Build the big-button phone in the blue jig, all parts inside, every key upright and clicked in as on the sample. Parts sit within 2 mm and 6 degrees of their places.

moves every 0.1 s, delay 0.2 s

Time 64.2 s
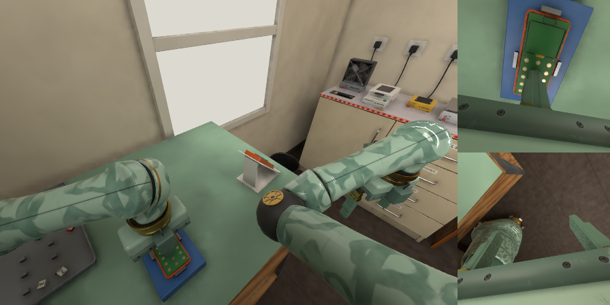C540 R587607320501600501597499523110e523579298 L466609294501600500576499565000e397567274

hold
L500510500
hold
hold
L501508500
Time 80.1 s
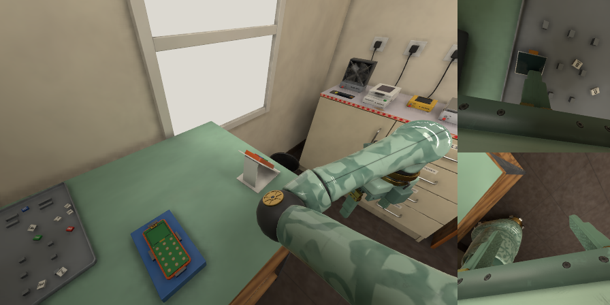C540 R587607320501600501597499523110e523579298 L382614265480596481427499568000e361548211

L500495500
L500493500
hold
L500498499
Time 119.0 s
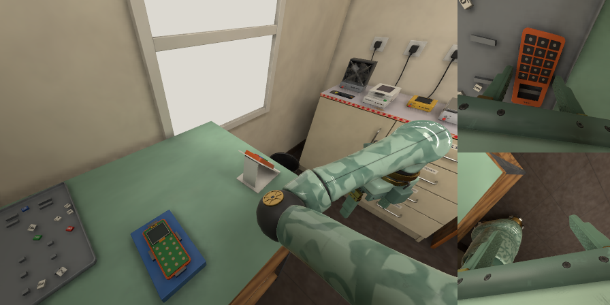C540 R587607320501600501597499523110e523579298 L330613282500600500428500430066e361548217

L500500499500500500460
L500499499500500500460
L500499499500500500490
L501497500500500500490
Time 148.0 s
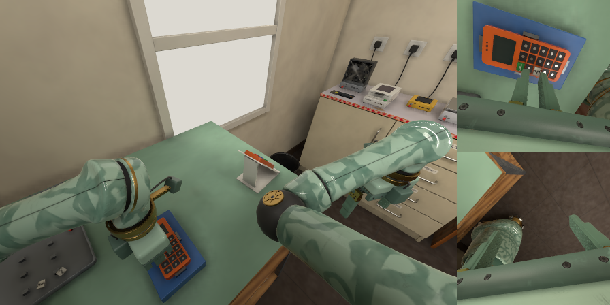C540 R587607320501600501597499523110e523579298 L461604290501600500572499431016e393570270

L455500498504454499500e466491464
L453499497504454500500e468488463
L453500496503454500500
L454499495503455500500
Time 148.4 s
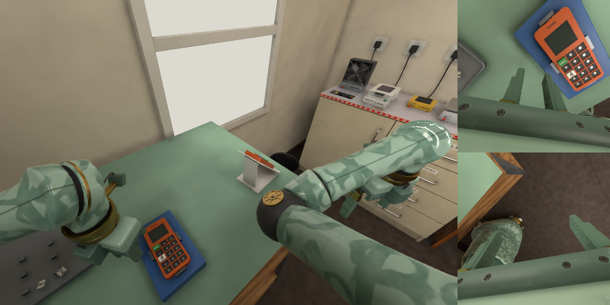C540 R587607320501600501597499523110e523579298 L445604290502600506599499487030e380567257

L455499493503454501500
L459499492503455502500
L466500492502459503500
L474504494501466502500
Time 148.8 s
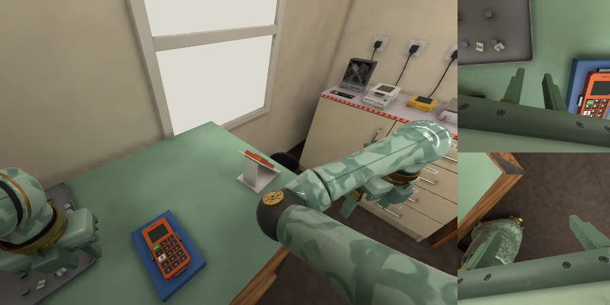C540 R587607320501600501597499523110e523578298 L424604288496599510584498554030e368560240

L481510495501475502500
L489513496501485501500
L495510498500493501500
L499506499
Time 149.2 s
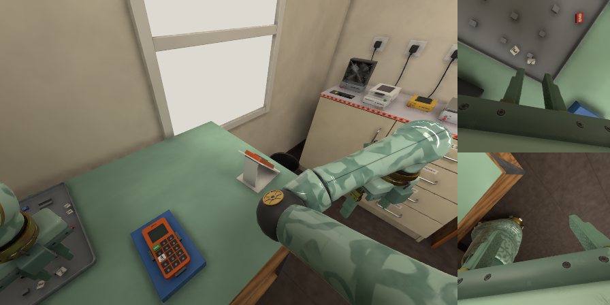C540 R587607320501600501597499523110e523578298 L412606286488599508545498589030e365556232

L501503500
hold
hold
L499503500499499501491
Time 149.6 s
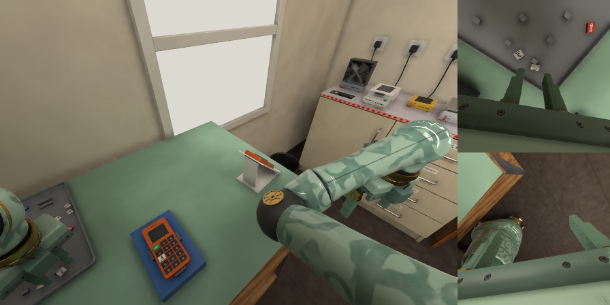C540 R587607320501600501597499523110e523578298 L411610285487599507539498592030e365557231

L498508501498498501500
L498509501
L499507500
L500506499
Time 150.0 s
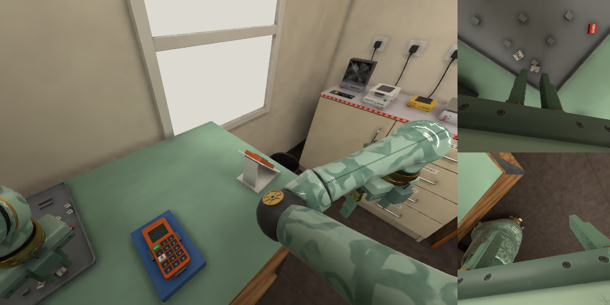C540 R587607320501600501597499523110e523578298 L410612286486599505538500593021e365559232

L499506500
L499504500
L500501500500500500479
hold
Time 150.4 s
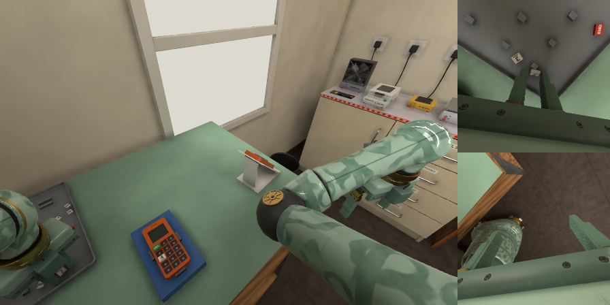C540 R587607320501600501597499523110e523579298 L410615286486599505538500593021e366560232

hold
L500499499
L500498499
L500490499
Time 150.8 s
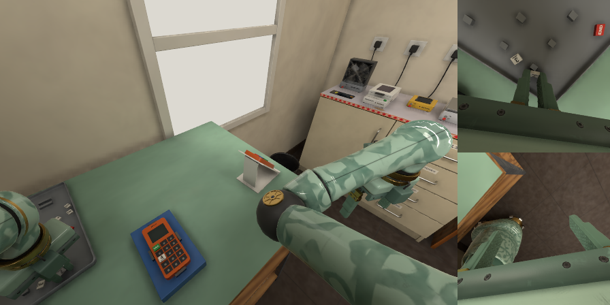C540 R587607320501600501597499523110e523578298 L410615286486599505538500593013e366560232

L501484500500500499500
L502486501498500494500
L503492501495500489500
L505497502492500483500
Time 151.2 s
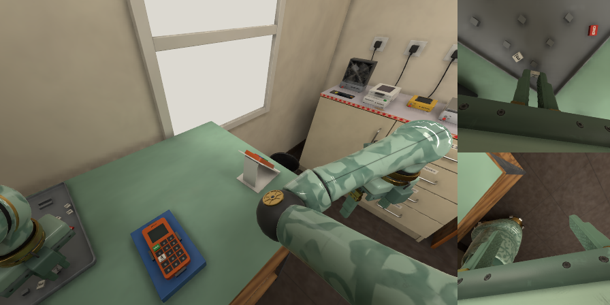C540 R587607320501600501597499523110e523578298 L410611286488599505538500592013e365558232

L507499504491500478500
L507498504491500476500
L507498503492500477500
L505502503494499482500
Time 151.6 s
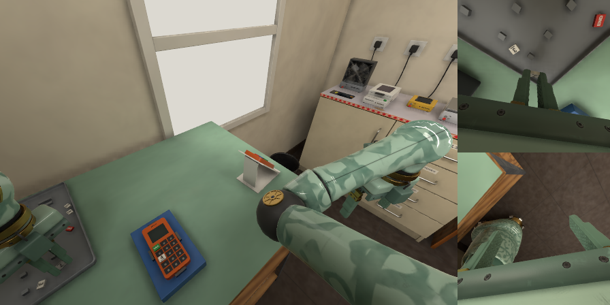C540 R587607320501600501597499523110e523579298 L412609287515599492538501592013e365557231

L504507502495499488500
L502509500498500494500
L501510499499500497500
L500508499
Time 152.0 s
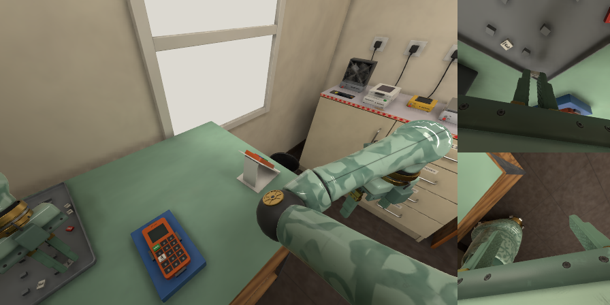C540 R587607320501600501597499523110e523578298 L414611289538591484538501593013e365560230

L500506500
hold
hold
hold
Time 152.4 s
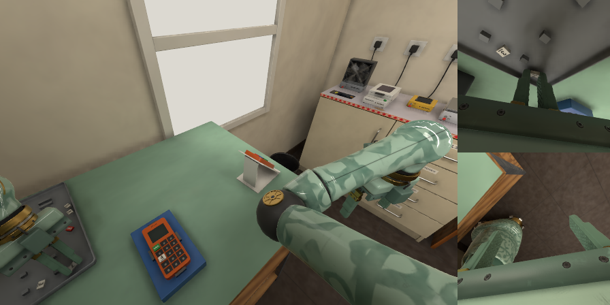C540 R587607320501600501597499523110e523578298 L414614289540590483538501593013e365561230

L500500499500500501510
L500500499500500501508
hold
hold
L500495500
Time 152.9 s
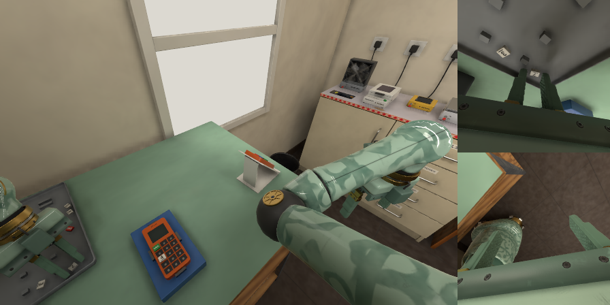C540 R587607320501600501597499523110e523579298 L414615288539591483538501593021e365561230

L500487500
L500486500502500504508
L499492500505500511500
L497497501507500517500
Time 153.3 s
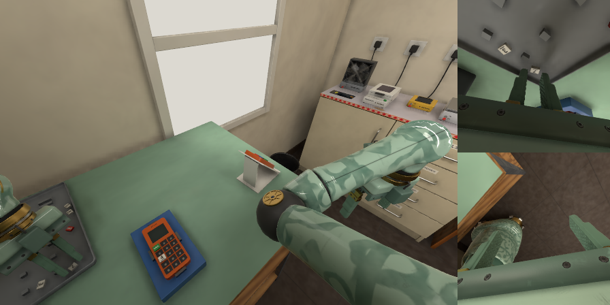C540 R587607320501600501597499523110e523578298 L414612289539591483538501593021e365560230

L496499501508501521500
L496500501508501520500
L497500501507500515500
L498502500504500509500
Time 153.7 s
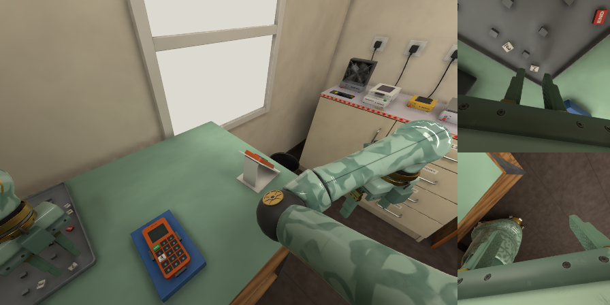C540 R587607320501600501597499523110e523579298 L413610289516598493538501592029e365558232

L500505500502500504500
L500505500
hold
hold
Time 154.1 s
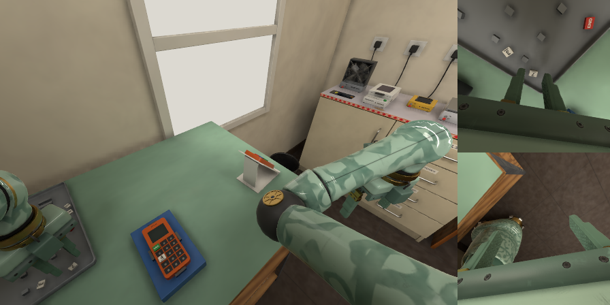C540 R587607320501600501597499523110e523579298 L412611289501600500538500592029e366559233

hold
L500503499500501501491
L500507499
L501508500
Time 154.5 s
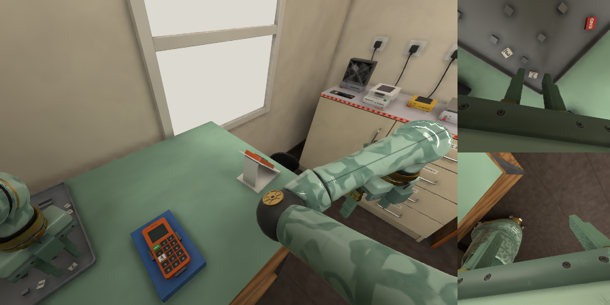C540 R587607320501600501597499523110e523578298 L412612289501600500538500592027e366559233

L500506500
hold
L500500499500500500480
hold
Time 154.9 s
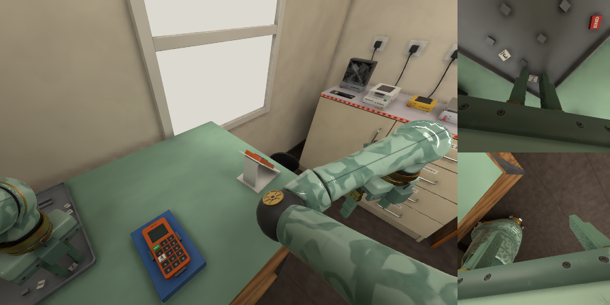C540 R587607320501600501597499523110e523578298 L412615289500600500539500592020e366560233

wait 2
L500498500
L500490500
L502480499500497500500
L507474499500487500500
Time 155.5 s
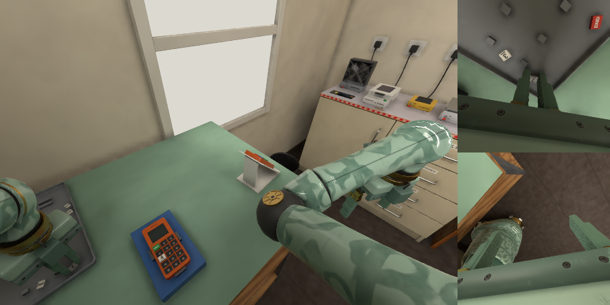C540 R587607320501600501597499523110e523579298 L412615289500600500539500592013e366560233

L513475499500477500500
L521484499500465499500
L528494498500456499500
L535498498500451500500
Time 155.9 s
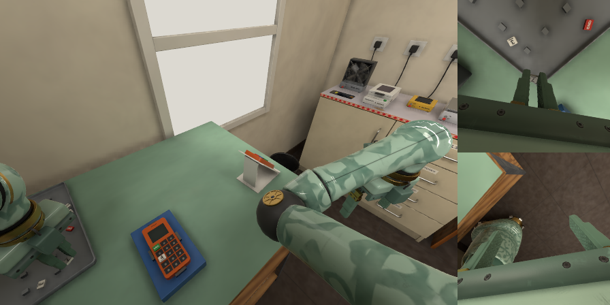C540 R587607320501600501597499523110e523579298 L415605289500600501521500598013e366556236

L539499498500450500500
L541499498500450499500
L542500498500450499500
L542500498500450499500
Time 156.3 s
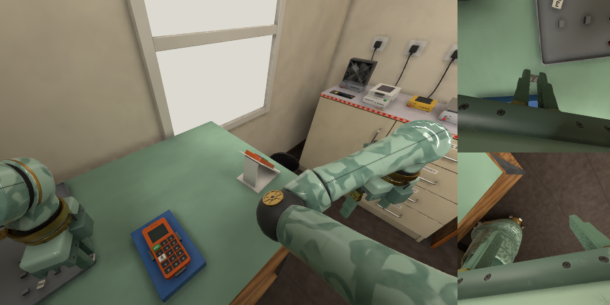C540 R587607320501600501597499523110e523579298 L429604288499600500452499588013e370553247

L542499498500450499500e524490534
L541499497500450499500e526489532
L538499497500450499500e527486529
L533499498500450499500e525485524
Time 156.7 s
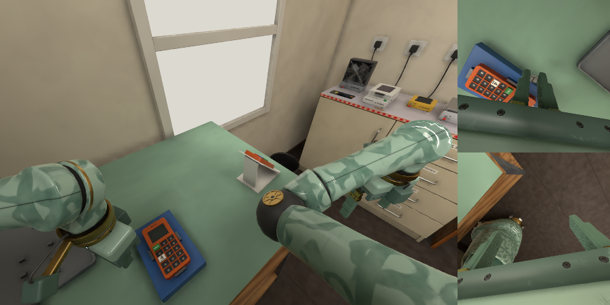C540 R587607320501600501597499523110e523579297 L448604287499600500405499530013e380548263

L527499499500454499500e520486518
L520499499501463499500
L514500499501473499500
L508502499500485499500
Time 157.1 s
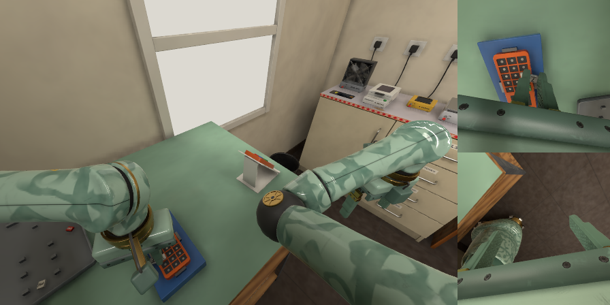C540 R587607320501600501597499523110e523579297 L462604286499600499409499458013e391542274

L503504499500494499500
hold
hold
L500500500
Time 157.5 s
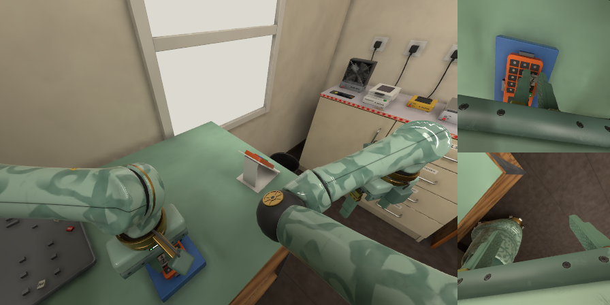C540 R587607320501600501597499523110e523579297 L466605286500600499424500436013e395540276

hold
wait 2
L500502499
L500505499
L500505499
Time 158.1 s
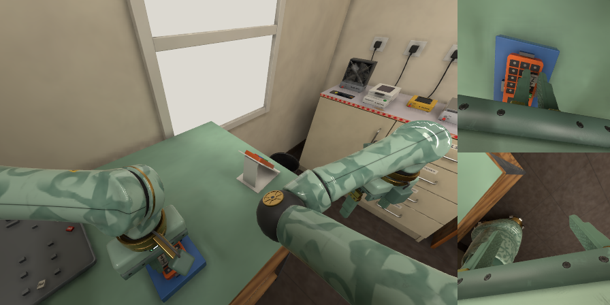C540 R587607320501600501597499523110e523579297 L466605286501600500424500435013e395540276

L500504500
L500505500
L500506500500500501500
hold
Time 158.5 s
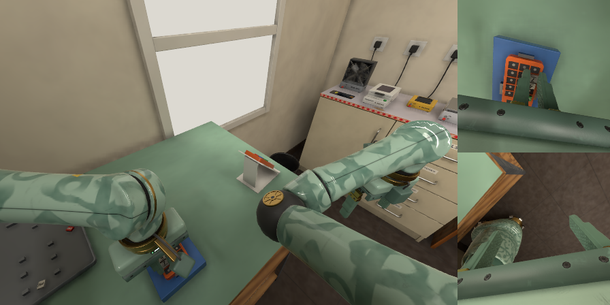C540 R587607320501600501597499523110e523579297 L466608286501600500424500435013e395542276

L500505499
L500503499
L500500499
hold
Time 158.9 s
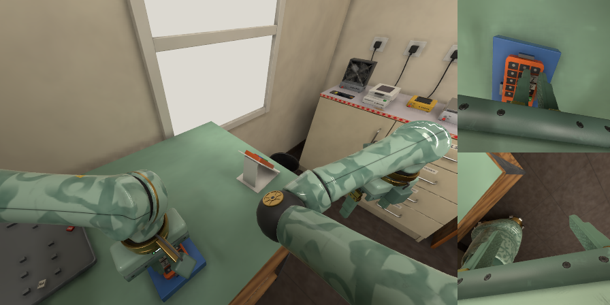C540 R587608320501600501597499523110e523579298 L466608286500600500424500435013e395542277

hold
L500500499500500500510
L500500499500500500506
hold
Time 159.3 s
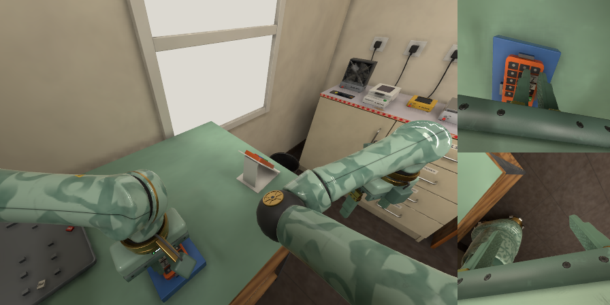C540 R587607320501600501597499523110e523579298 L466608286500600500424500435013e395541277

hold
L500499500
L499494500
L496489501500501500500
L487491504500503500500
